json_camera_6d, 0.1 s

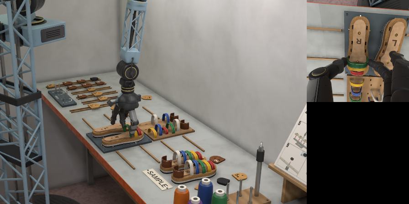R -118 117 2281, -1 93 37, -49 -33 81, 56, tips 0 -41 175, 30 98 176, 0 38 177, -30 107 171. Base. Camera 1020, 1 -93 -36
{"arm": {"position": [-0.118, 0.117, 2.281], "rotation": [-0.871, 0.168, -0.461, -0.491, -0.325, 0.808], "gripper": 0.056, "thumb": [0.000, -0.041, 0.175], "index": [0.030, 0.098, 0.176], "middle": [0.000, 0.038, 0.177], "ring": [-0.030, 0.107, 0.171]}, "base": [0.000, 0.000, 0.000]}

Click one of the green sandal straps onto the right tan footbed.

{"arm": {"position": [-0.117, 0.121, 2.282], "rotation": [-0.869, 0.166, -0.466, -0.494, -0.327, 0.806], "gripper": 0.041, "thumb": [0.000, -0.005, 0.163], "index": [0.030, 0.098, 0.176], "middle": [0.000, -0.014, 0.155], "ring": [-0.030, 0.108, 0.170]}, "base": [0.000, 0.000, 0.000]}
